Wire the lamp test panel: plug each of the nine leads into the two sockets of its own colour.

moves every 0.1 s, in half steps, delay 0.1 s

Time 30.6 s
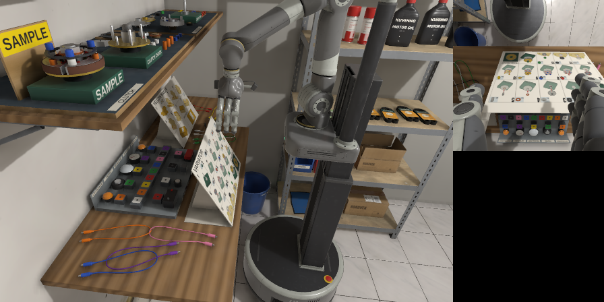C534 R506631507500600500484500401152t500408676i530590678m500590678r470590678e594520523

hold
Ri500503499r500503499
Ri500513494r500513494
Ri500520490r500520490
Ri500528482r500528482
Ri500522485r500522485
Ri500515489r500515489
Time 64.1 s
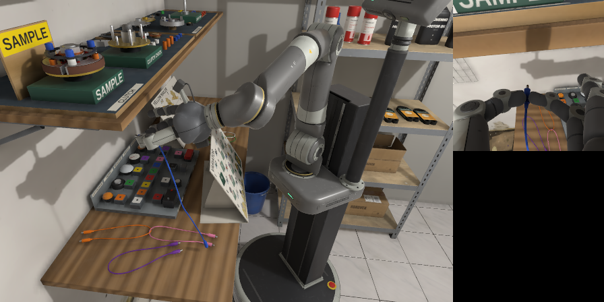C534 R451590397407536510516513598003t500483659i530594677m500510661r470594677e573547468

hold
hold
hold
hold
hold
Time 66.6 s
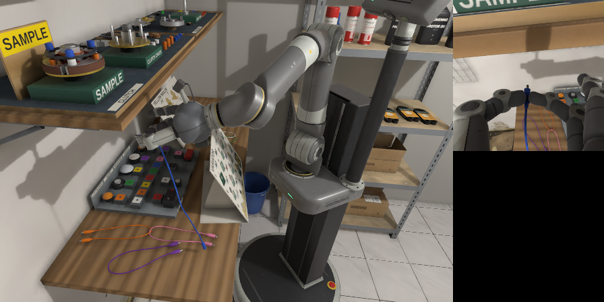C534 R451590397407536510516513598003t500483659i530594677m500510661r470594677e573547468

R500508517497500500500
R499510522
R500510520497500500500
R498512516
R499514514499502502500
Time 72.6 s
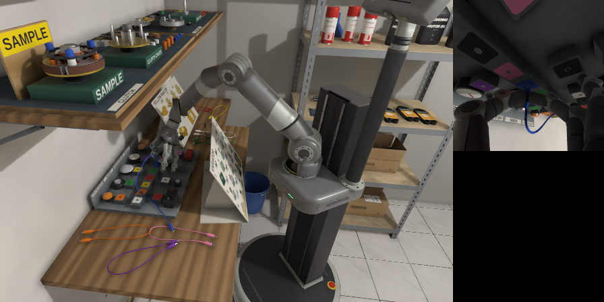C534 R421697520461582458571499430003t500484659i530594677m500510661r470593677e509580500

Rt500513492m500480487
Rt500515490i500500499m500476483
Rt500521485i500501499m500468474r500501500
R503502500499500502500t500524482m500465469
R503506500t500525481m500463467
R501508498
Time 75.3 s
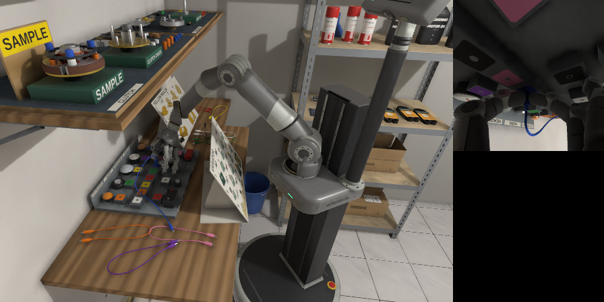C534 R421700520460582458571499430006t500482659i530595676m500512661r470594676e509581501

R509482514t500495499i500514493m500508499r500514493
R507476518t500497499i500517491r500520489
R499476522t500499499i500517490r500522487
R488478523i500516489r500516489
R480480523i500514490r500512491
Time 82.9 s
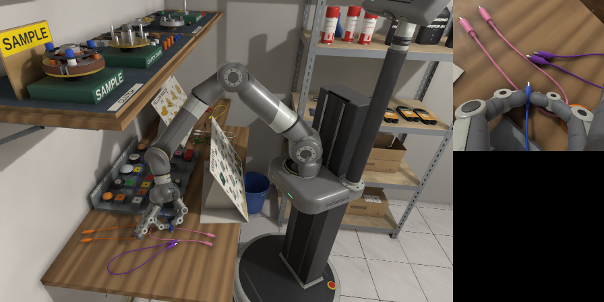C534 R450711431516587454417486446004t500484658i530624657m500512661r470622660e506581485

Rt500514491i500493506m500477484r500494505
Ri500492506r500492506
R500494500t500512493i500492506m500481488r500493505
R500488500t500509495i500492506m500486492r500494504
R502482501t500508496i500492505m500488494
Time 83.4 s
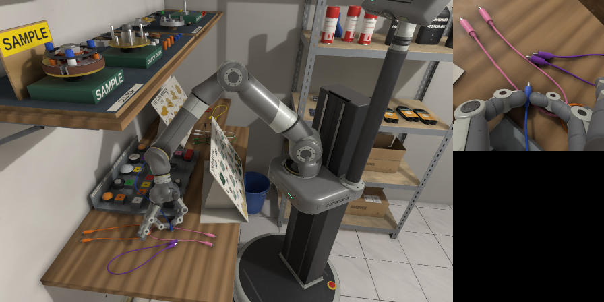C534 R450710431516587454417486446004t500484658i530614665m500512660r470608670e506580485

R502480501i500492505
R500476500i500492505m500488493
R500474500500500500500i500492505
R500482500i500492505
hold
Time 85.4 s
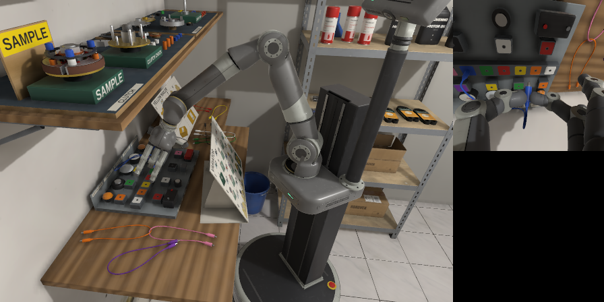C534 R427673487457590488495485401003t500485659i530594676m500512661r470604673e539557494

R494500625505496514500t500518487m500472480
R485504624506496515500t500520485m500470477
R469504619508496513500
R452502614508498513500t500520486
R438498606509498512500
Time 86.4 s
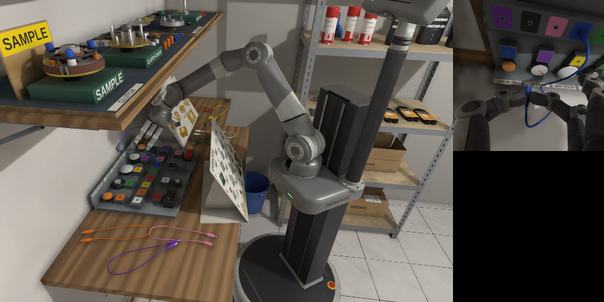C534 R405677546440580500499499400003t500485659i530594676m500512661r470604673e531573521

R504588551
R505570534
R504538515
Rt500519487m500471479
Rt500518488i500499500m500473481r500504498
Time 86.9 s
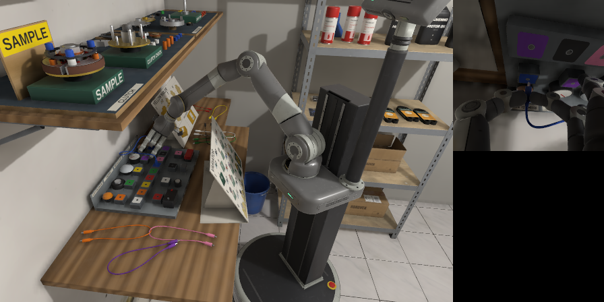C534 R406695556440580501498499400003t500485659i530594676m500512661r470604673e527585533

Rt500514491i500496502m500478486r500502499
Rt500511493i500496502m500483490
Ri500498501r500501499
Ri500501499
hold
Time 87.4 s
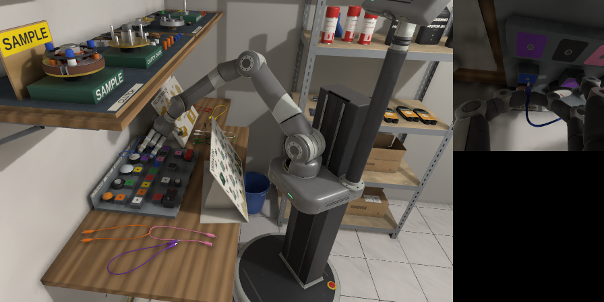C534 R406694556440580501498499400003t500485659i530591678m500512661r470605672e527585532

Ri500503499r500499501
R496502502500498500500r500497502
R491504506
R494508505r500501499
R497508500
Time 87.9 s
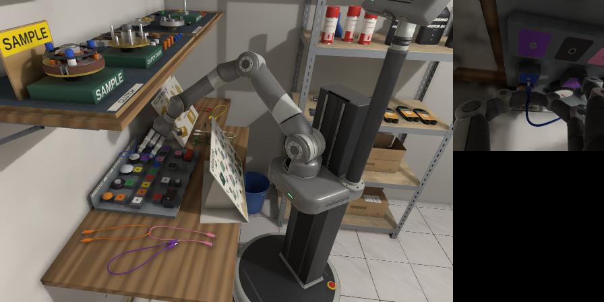C534 R405696557440580500499499400003t500485659i530594677m500512661r470604673e526586533

R500510500499500502500t500512493m500482489r500501499
R500512500t500514492m500479487r500498501
Rt500515490m500476484r500497502
Rt500517489m500474482r500496502
Rt500519487i500499500m500471479
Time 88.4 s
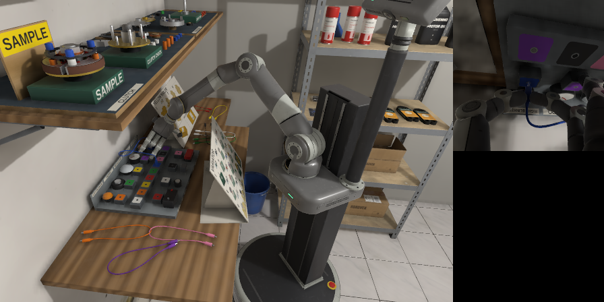C534 R405697557440580499499499400003t500485659i530595676m500512661r470603673e526588535

Rt500520485m500469476r500499500
Rr500498501
Rm500469477r500497501
R503504500501502498500
R507506500
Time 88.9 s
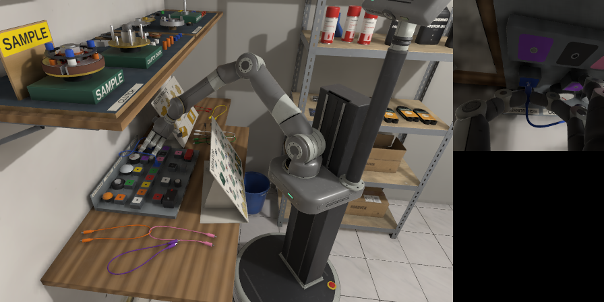C534 R405697557440580499499499400003t500485659i530595676m500512661r470599675e526588535

R510506500r500497501
R510506500
hold
R503506500498502499500
hold
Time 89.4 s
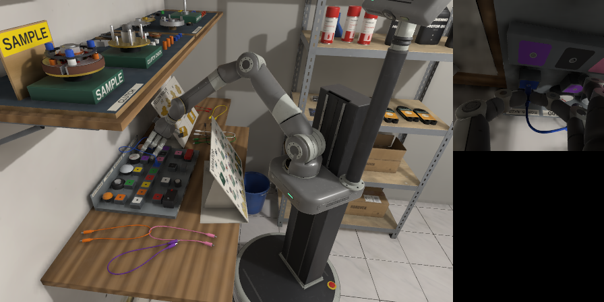C534 R406698557440580500498499400003t500485659i530595676m500512661r470595676e526587534

hold
hold
hold
hold
hold
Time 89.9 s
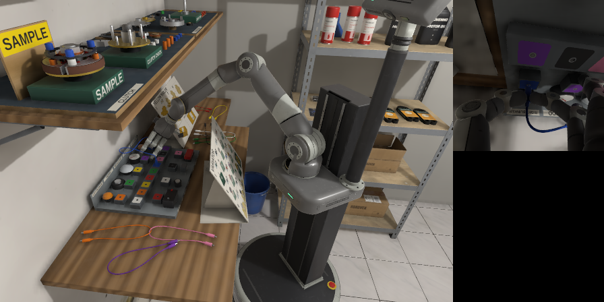C534 R406698557440580500498499400003t500485659i530595676m500512661r470595676e526587534

hold
R501506498501500498500
R502506497504500498500t500525481m500464470
R502510497t500525480m500463468
R501512498t500526480m500462468
R503514500500500497500
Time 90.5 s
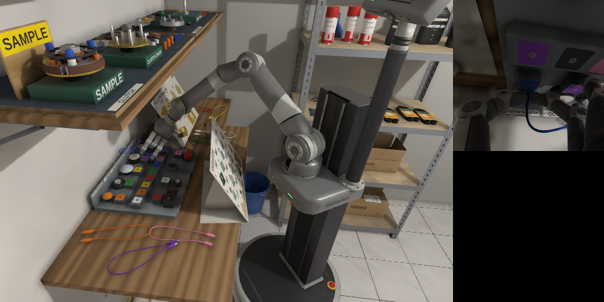C534 R406698556440580502498501400003t500485659i530595676m500512661r470595676e525586533

R503518500
R504520498
R504522498
R500518500
R500514500
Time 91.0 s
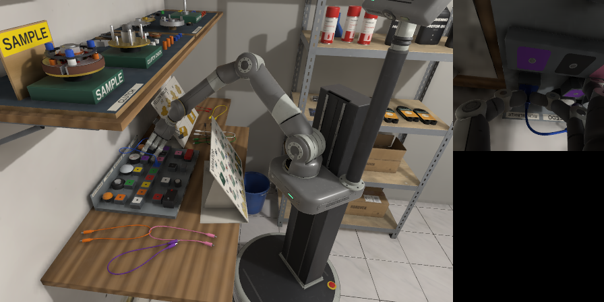C534 R406700556441580502498501400003t500485660i530595676m500512661r470595676e525587533

R500516500
hold
hold
hold
hold
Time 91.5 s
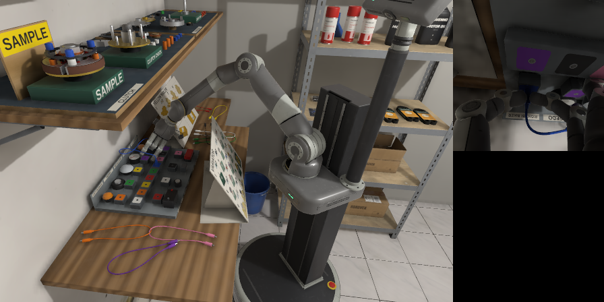C534 R406700556440580502498501400003t500485660i530595676m500512661r470595676e525587533

R500510500t500515491m500478487
R500504500t500499500m500499500
R500502500t500498500m500501500
R502500501t500497500m500503500
R502496501t500496500m500505500
R501490498t500493499i500508496m500508500r500508496
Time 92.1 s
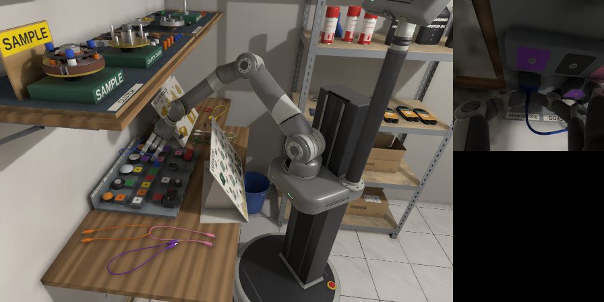C534 R407700556441581502498500400008t500482660i530594676m500514661r470595676e525587533

R499480494t500495498i500515492m500506499r500518490
R500474490t500497498i500522487r500520488
R500476483i500520487r500519488
R498478479i500516489r500513490
R496478475t500501500r500509493
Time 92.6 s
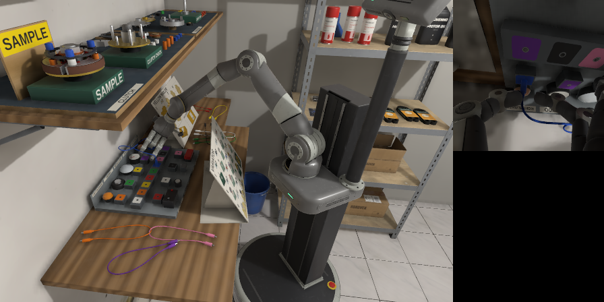C534 R407694554441581502498501400018t500478658i530617663m500519660r470617663e526583530

R498478473i500505496r500505495
R499472474i500502498r500503497
R501466476r500502498
R498456479i500502498
R498448483i500504496r500502499
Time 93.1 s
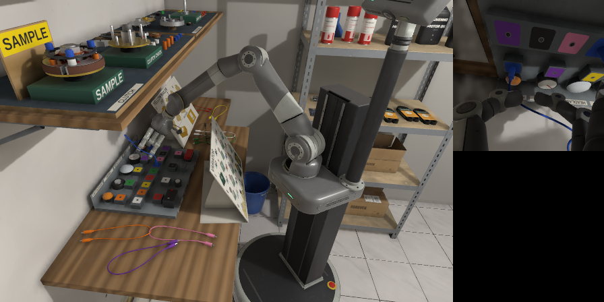C534 R406686547441581502498501400017t500479658i530621660m500519660r470624657e527578525

R500446490i500506494
R500454497i500507493e512480481
R500474500i500508492
R500492500i500508491
R500500500i500508491
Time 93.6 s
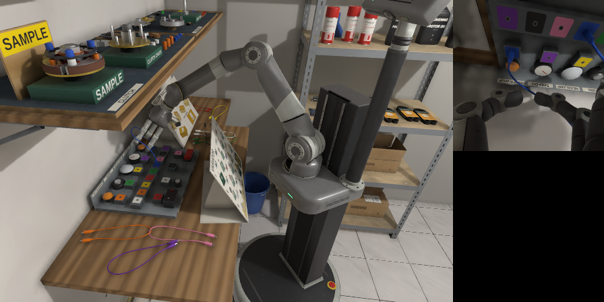C534 R406675545441581502498501400017t500479658i530623659m500519660r470625656e530572519

Ri500508491
R501498498t500497500m500502500
R508488503i500507491r500499500
R516476509i500506492
R525456516i500506491
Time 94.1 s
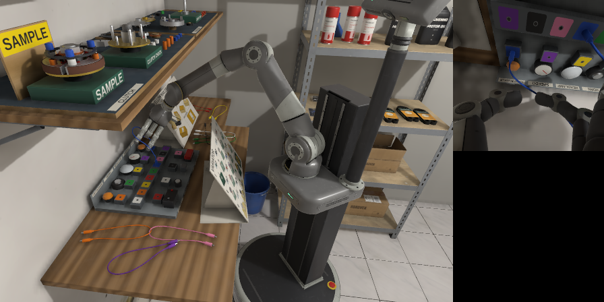C534 R407674546441581502498501400020t500477658i530626656m500521660r470624657e531571519

R536444515i500507491
R557448487501498498500i500508490r500501500
R570460453501496498500i500509489
R567478417504492501500i500510487
R559492394506490502500i500514483
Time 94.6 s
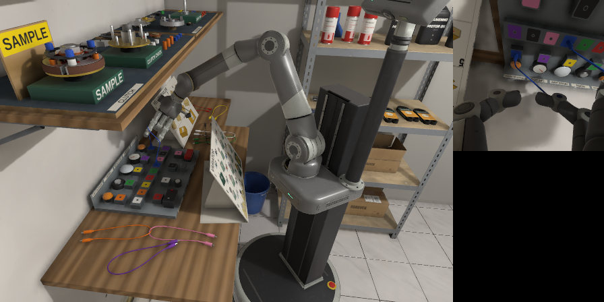C534 R423663540440580505500507400022t500476658i530618663m500521660r470622660e547559510

R551496378503488502500i500517481
R545496364502482501500i500522475
R533498352501478498500i500524474r500517485
R516504355502476497500i500522475r500521482
R504508378501478496500i500518479r500522480
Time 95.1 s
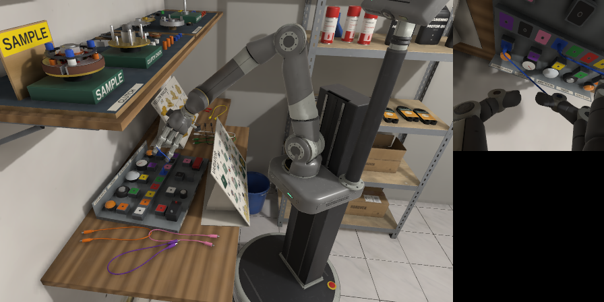C534 R433664510435576509511521403022t500476658i530624658m500521660r470613667e555551490

R497510403499482494500i500515481r500522480e495500486
R495508414501486496500i500513483r500522479e492502491
R493508405503484492500i500512484r500522478e490502487
R498508386506480489500i500511485e488502486
R500510373507480488500i500511485r500522478e486502489
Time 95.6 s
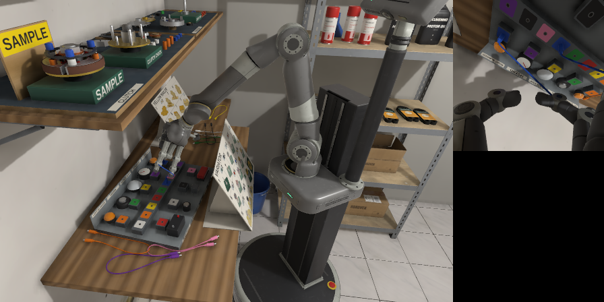C534 R433667493438578508523527407022t500476658i530628653m500521660r470615665e554551483

R505512364506476482500i500510486r500521478e478506493
R507518358505474476500i500509487r500521478e467510498
R509526354504472471500i500508488r500520478e450516500
R511530356504472465500i500508488e436524502
R511534358498474463500i500508489r500520477e424532501
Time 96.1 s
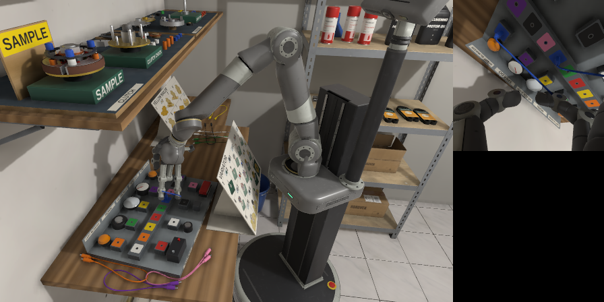C534 R436675459456590506551530420022t500476658i530631650m500521660r470620661e542554479

R510540363496476462500i500508489r500519478e415542497
R509542364495478464500i500507489r500518479e407550491
R509544362494482465500i500507489r500518479
R510542360493484470500i500507489r500518479
R503498502500500500500i500506490r500516480
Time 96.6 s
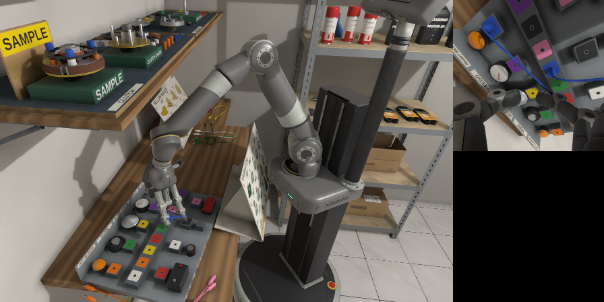C534 R438682438476597502568519429022t500476658i530633649m500522660r470624657e527562477

Ri500506491r500515481
Ri500505492r500513483
Ri500504493r500511485
Ri500503494r500511485
R499500492i500503495r500511485
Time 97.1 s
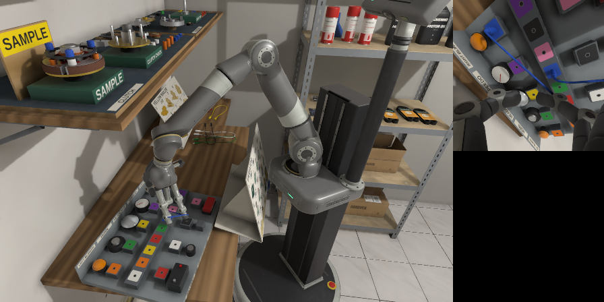C534 R438683439476597503568519429023t500476658i530634647m500522660r470629653e527562477

Ri500502495r500511485
Ri500502495r500511485
Ri500502495r500511485
Ri500503495m500498499r500511485
Ri500503495r500511485
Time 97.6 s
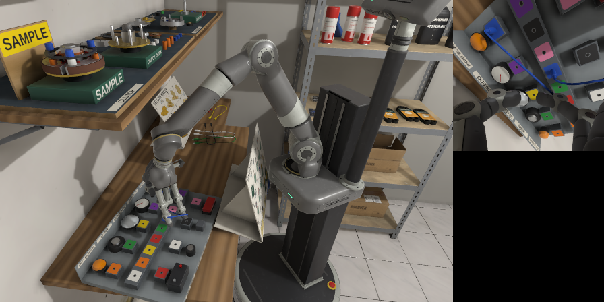C534 R438683439476597503568519429023t500476658i530632650m500522660r470629653e527562477

Ri500503495r500511485
R497496500500502500500i500503494r500511485
R493494512503502500500i500503494r500510485
R489490522507500500500i500504494r500510486
R485488526510500503500i500504494m500499500r500508489
R485484526512502504500i500504494r500506491
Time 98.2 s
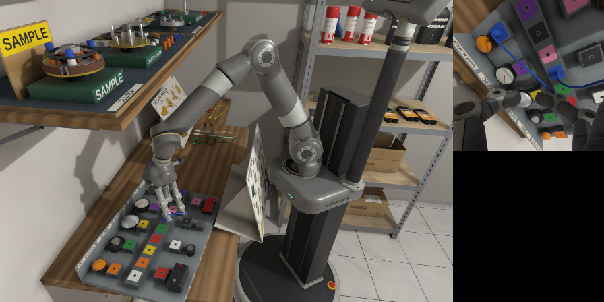C534 R436681443475597506568522430021t500476658i530631651m500521659r470634647e527561477

R487484528515502504500i500504494m500501501r500504493
R488484529516500502500i500504494r500503494
R488484529518500503500i500499501r500496504
R490484527515500504500i500497503r500493508
R488484526513500502500i500497504r500493507
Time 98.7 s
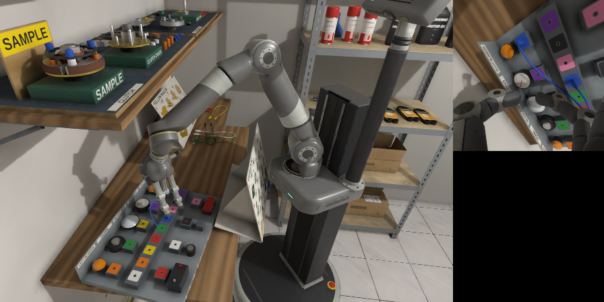C534 R433677450472594518567533433022t500476658i530630651m500521660r470634647e528561474

R487488528510502503500i500498502r500497503
R488492526508502503500i500499501r500497503
R493496520504500501500i500499501
hold
Ri500499501
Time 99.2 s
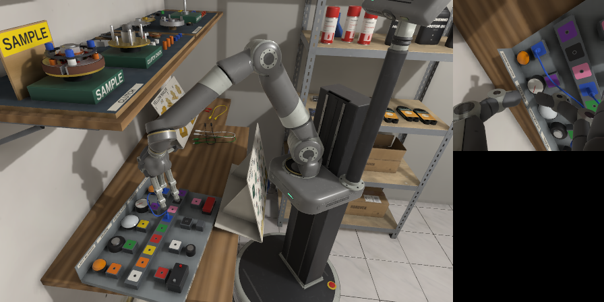C534 R430674457470592526566540436022t500476658i530626656m500521660r470626656e528561474

hold
hold
R510492503
R525480504
R532472504
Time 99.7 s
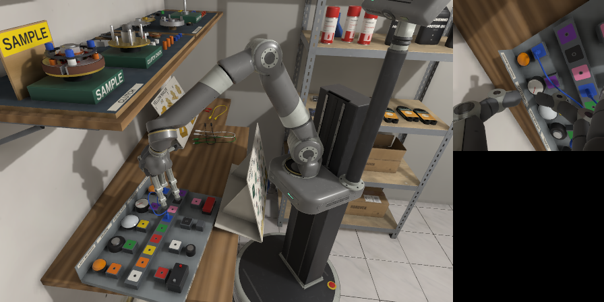C534 R431673458470592526566540436022t500476658i530625657m500521660r470625657e529560474

R532470504
R529472504
R531472506
R531472506
R532474504
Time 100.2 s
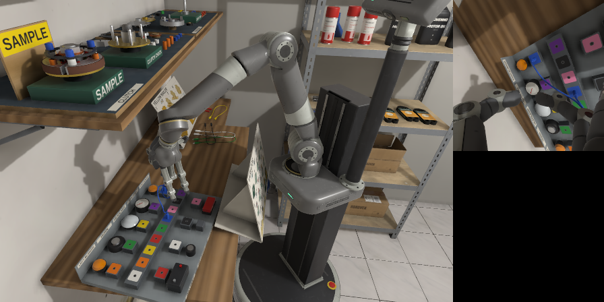C534 R441664459470592526566540436022t500476658i530625657m500521660r470625657e542554474

R520482503
R507492500
hold
hold
hold
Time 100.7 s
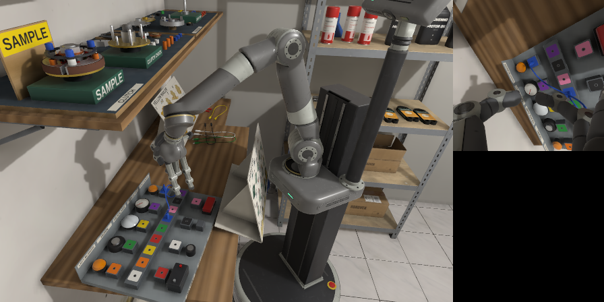C534 R444662459470592526566540436022t500476658i530625657m500521660r470625657e546553474

R518500506500518500500
R536498512500536500500
R543496512500540500500
R543498510500540500500
R544500505501540498500
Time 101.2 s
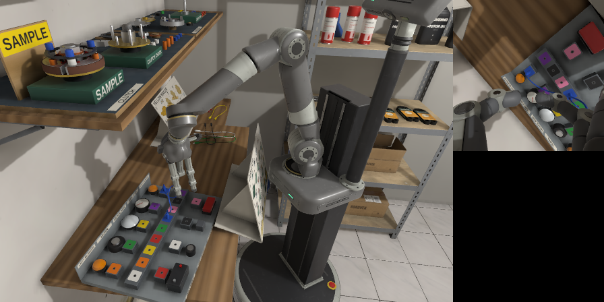C534 R452661462477592532548540422022t500476658i530625657m500521660r470625657e548552473

R545498504501540498500
R544498501501540498500
R545498496501542498500
R543498492501542498500
R543498490500540500500
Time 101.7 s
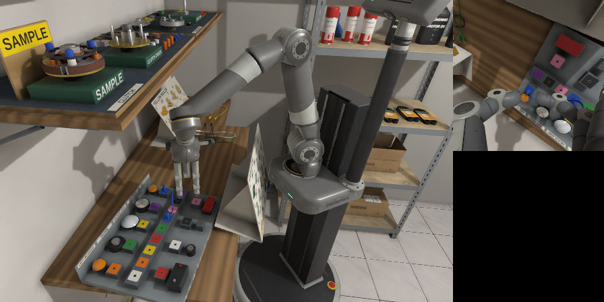C534 R465661462492592539514540409022t500476658i530625657m500521660r470625657e550551471

R544498488498540499500
R544498485500540497500
R539498482501540498500
R538498479500540500500
R538498476498540499500
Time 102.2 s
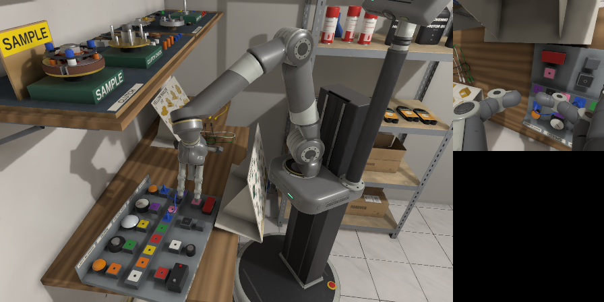C534 R478660457508592539475540412022t500476658i530625657m500521660r470625657e551551470

R535498476500538497500
R521500486501524498500
hold
hold
hold
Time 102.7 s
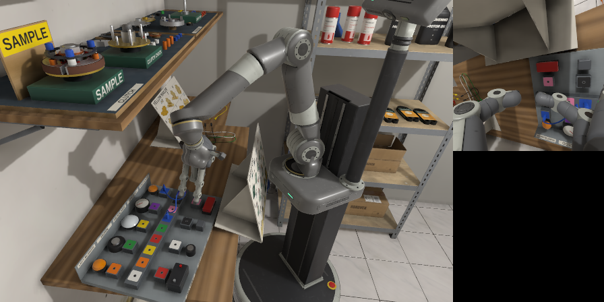C534 R483660454516592537459540418022t500476658i530625657m500521660r470625657e550551469

R494510485493514502500
R487520468485528506500
R482522461482532507500
R482522461482532507500
R483522460484532508500
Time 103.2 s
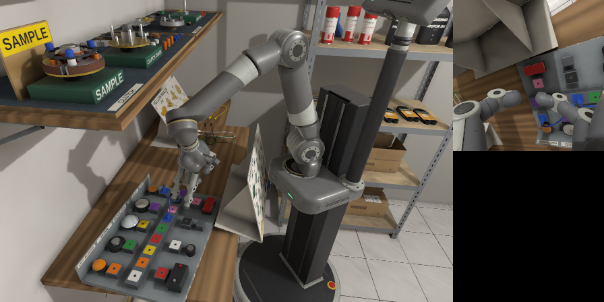C534 R480665446518596522439529426022t500476658i530625657m500521660r470625657e546553469

R480520457484534508500
R476520455482534507500
R475520454481532508500
R475520454483532510500e486506509
R473518452484532508500e482506507
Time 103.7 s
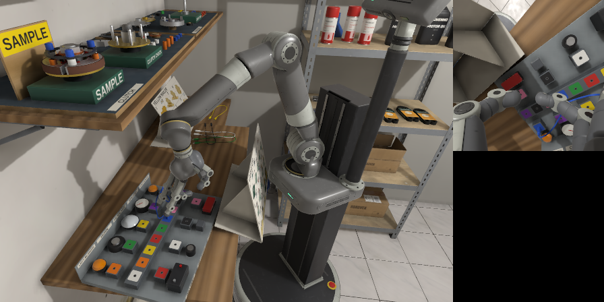C534 R474670432515599502417514446022t500476658i530625657m500521660r470625657e541555470

R469518452482534507500
R466516449481534508500
R463514450483532510500
R463514450483532510500
R460514450483532510500
